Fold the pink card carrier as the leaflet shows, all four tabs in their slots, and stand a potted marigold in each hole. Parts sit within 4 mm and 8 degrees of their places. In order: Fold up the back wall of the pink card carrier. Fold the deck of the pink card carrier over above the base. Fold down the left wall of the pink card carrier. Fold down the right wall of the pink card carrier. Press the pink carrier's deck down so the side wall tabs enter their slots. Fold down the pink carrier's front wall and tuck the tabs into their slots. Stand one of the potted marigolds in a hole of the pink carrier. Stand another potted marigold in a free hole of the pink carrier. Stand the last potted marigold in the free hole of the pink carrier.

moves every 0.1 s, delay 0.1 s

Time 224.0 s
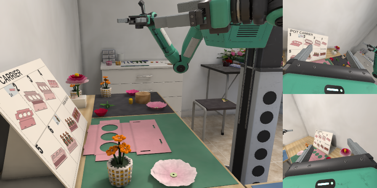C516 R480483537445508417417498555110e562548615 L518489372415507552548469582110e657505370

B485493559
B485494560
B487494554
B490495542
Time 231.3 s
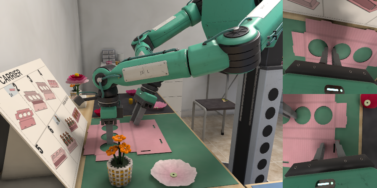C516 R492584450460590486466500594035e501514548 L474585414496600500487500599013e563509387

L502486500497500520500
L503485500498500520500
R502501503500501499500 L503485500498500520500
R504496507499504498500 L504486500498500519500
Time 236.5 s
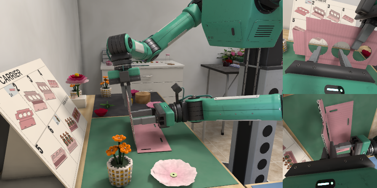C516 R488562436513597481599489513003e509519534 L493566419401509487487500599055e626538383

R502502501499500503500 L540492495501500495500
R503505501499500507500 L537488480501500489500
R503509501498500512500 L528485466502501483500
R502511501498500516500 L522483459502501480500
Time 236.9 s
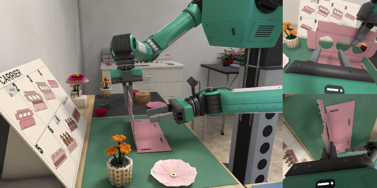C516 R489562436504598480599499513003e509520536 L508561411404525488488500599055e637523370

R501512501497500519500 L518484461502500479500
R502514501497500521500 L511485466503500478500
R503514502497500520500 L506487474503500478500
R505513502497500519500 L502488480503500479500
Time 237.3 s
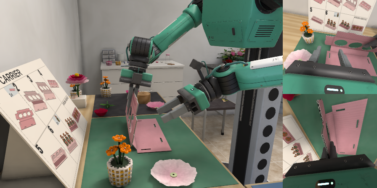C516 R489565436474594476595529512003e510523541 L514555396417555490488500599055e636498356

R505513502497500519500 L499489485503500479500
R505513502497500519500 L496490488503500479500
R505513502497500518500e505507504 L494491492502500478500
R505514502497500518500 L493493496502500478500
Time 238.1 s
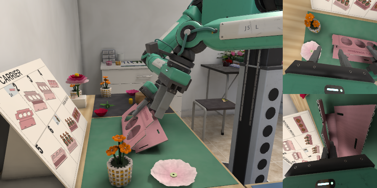C516 R493575436426560470560579508003e516531543 L508552391466594497489499599055e611492355

R504513502498500511500 L487515520502500479500
R505501502499500506500 L487518524502500479500
R507489503500500500500 L488517523502500481500
R513482503500500499500e497496499 L493510515501500488500
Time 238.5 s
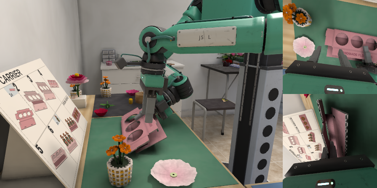C516 R494575437419550469551586507003e518533543 L502560400497600501489499599055e590497363

R519482504499500501500e498497498 L498502506
R515488503
R506495501500501501500
hold
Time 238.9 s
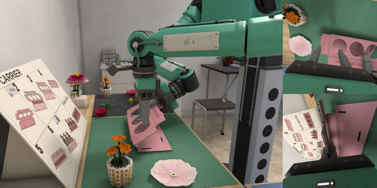C516 R500570437419549469550586507003e517532542 L502561401501600501489499599055e587497364

hold
hold
hold
L502498502
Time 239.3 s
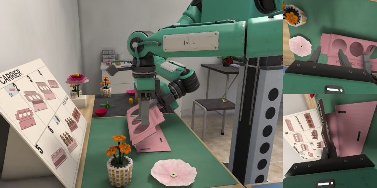C516 R499570437418549470550587507003e517532542 L502561401501600501489499599055e587497364

L502497502
hold
hold
hold
L500512502
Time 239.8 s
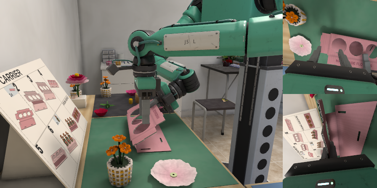C516 R500570437418549469550587507003e517532542 L502560401500600501489499599055e587497364

L499524502
L500525502
L500519501
L501517501
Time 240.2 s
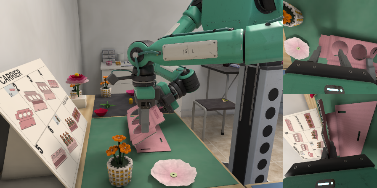C516 R499570437418549470550586507003e517532542 L502568401501600501489499599055e587500366

L500515501
L501516501
L501515502
L501510501
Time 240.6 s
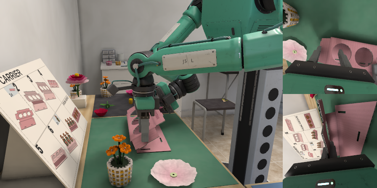C516 R499570437418549470549587507003e517532542 L502576401501600501489500599056e586504367

hold
hold
hold
L501499502500500500460
L501499502500500500460
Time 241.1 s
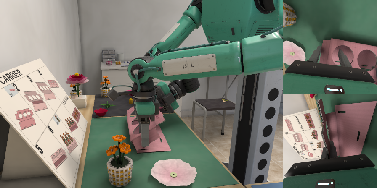C516 R499570437418549470550587507003e517532542 L502578401500600501489499599056e587504368

L501499502500501500460
L500498502500501500479
L500498500500500500500
L500498500
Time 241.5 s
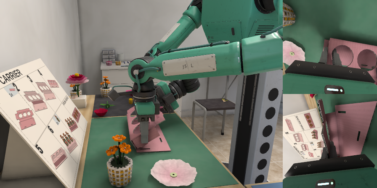C516 R499570437418549470550587506003e517532542 L502578402501600500489500599015e586505368

hold
hold
R501500502500499500540 L500498500500500500495
R501500502500499500540
R501499502500499500540 L501498501501500500504
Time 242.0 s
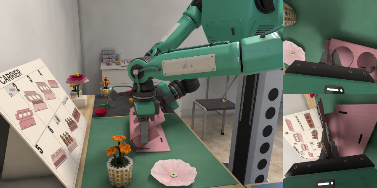C516 R500570437418549469550587507022e517532542 L502578401501600500489500599014e586505368

R500498501500500500523
R500499501
hold
R508495506 L500499501
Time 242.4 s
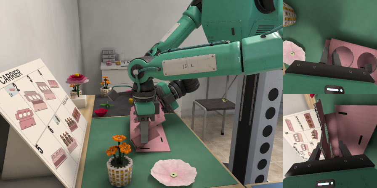C516 R499570437418549469550587507056e517532542 L502578401501600501489499599013e587504368

R521486515
R531480522
R534478524
R529478522503495498500e494497511
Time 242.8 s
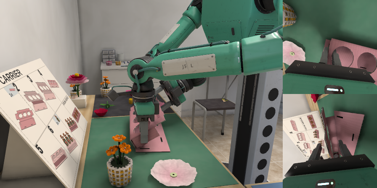C516 R511563445419549469550586507056e518534547 L502578402501600501489499599013e586504368

R518479520510488495500e482486516
R506480516515481493500e474478519
R498482512518477491500e471471521 Le498498499
R493486510520476490500e470466519
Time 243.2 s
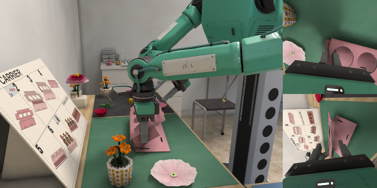C516 R515555452434564461553577537056e508526555 L502578402501600501489499599013e586504368

R491489509520475490500
R489495507520475490500
R486500504520475489500
R483505502520475489500
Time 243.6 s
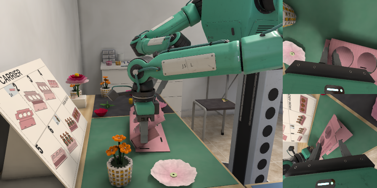C516 R510553455460584464541552575056e497511560 L502578401501600501489499599013e586504367

R481508502519475489500
R480510502519474489500
R480510502519475490500
R480510502520475490500
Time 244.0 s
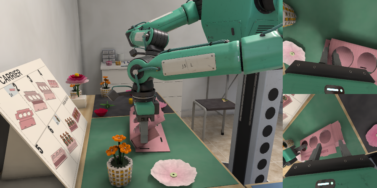C516 R501558455485597481514521597056e493499557 L502578401501600501489499599013e586504367

R480509502520475490500
R485506502515481492500 L501499501
R493502502507491496500
hold
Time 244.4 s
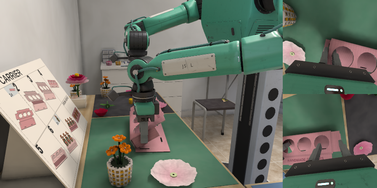C516 R494561455500600500488500599056e492495547 L502578401501600501489499599013e586504367

hold
R501499502
R504505501501501500500
R508515501503504499500
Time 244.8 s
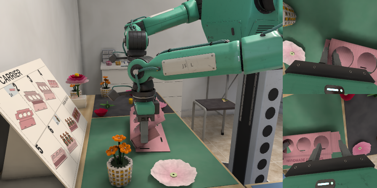C516 R495561455500600501489499599056e493495547 L502578402501600501489499599013e586504367

R509519501503506499500
R506517501
R503515502
R501514502
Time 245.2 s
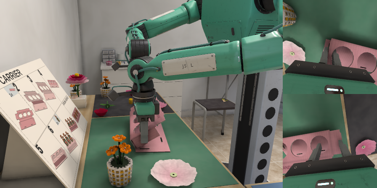C516 R497569455501600504494496600056e494499545 L502578401501600501489499599013e586504367

R500515502
R500515502
R501514501
R501514501
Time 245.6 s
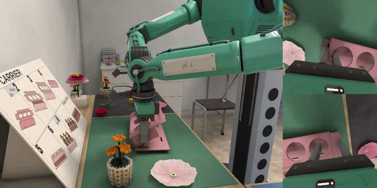C516 R497576456501600504494496600056e496503545 L502578402501600501489499599013e586504367

R501512501 L501499500500500500504
R501506501
hold
hold
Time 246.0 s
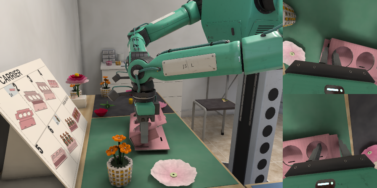C516 R497579456501600504494496600056e497504545 L502578401501600501489499599013e587504367

L500498502
R500499501
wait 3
R501499501500500500460
R501499501500500500460
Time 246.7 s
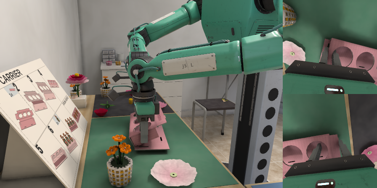C516 R497579456501600504494496600056e497504545 L502578401501600501489499599013e586504367

R501499501500500500462
R501499500
hold
hold
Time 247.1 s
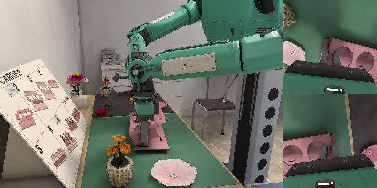C516 R497579456501600504494496600014e497504544 L502578402501600502489499599013e586504367

L501499500
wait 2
R503504501497502506500 L503504500498504506508
R506507500496503512500 L504509499497508512500
R506506500497502515500 L504509500498507515500
R503506500498501514500 L503506500499504515508
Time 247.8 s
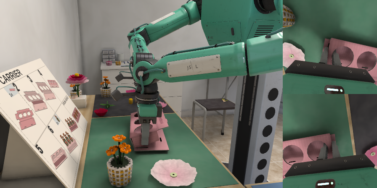C516 R498580455492600501496498600014e497505545 L502580401492600499495500600013e590504366

R501505501499500512500 L501504501500502514500
R500505502499500509500 L500503502500501513500
R499504502500501506500 L500503502499501510508
R499503502500501504500 L500504502499501506500
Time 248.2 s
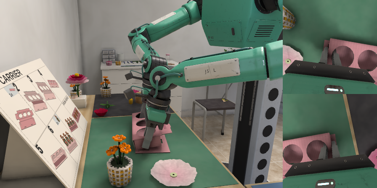C516 R499582455473596499496500600014e497505544 L502582401470595499497500600014e600506363

R499503502 L500504502500501503500
R498504502500500501500 L500505502500501502500
hold
R499504502500500502500 L501505501500501501508
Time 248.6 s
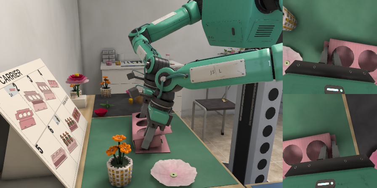C516 R499582455470596499496500600014e498505543 L502582401465594498497501600014e602506363

R500504502500500503500 L502506501501501503500
R502505502500500504500 L504506502500501504500
hold
L505506502
